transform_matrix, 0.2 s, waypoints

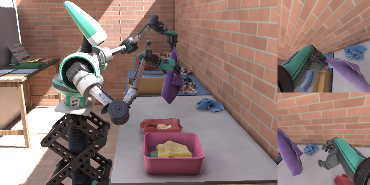R 526 -37 304, 23 68 -70, 97 -14 18, 40, tips 15 19 124, 21 74 126, 4 75 125, -13 75 122, -27 77 109. L 569 214 410, 15 26 -95, -88 -40 -25, 0, tips 16 -39 125, 21 -52 126, 6 -48 126, -13 -47 122, -28 -49 110. Base. Camera 348 -1544 600, 0 96 -27, 100 0 -2
right matrix: -0.022 0.973 0.228 0.526 0.718 -0.144 0.681 -0.037 0.696 0.178 -0.696 0.304; gripper: 0.040; thumb: 0.015 0.019 0.124; index: 0.021 0.074 0.126; middle: 0.004 0.075 0.125; ring: -0.013 0.075 0.122; little: -0.027 0.077 0.109
left matrix: 0.444 -0.882 0.154 0.569 -0.880 -0.398 0.261 0.214 -0.169 -0.251 -0.953 0.410; gripper: 0.000; thumb: 0.016 -0.039 0.125; index: 0.021 -0.052 0.126; middle: 0.006 -0.048 0.126; ring: -0.013 -0.047 0.122; little: -0.028 -0.049 0.110
base: 0.000 0.000 0.000

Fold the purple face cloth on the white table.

right matrix: -0.020 0.974 0.227 0.526 0.722 -0.143 0.677 -0.037 0.691 0.177 -0.701 0.303; gripper: 0.041; middle: 0.005 0.074 0.125; little: -0.027 0.076 0.109
left matrix: 0.445 -0.882 0.154 0.569 -0.880 -0.398 0.261 0.214 -0.169 -0.251 -0.953 0.410; thumb: 0.020 -0.079 0.103; index: 0.019 -0.029 0.115; middle: 0.005 -0.037 0.119
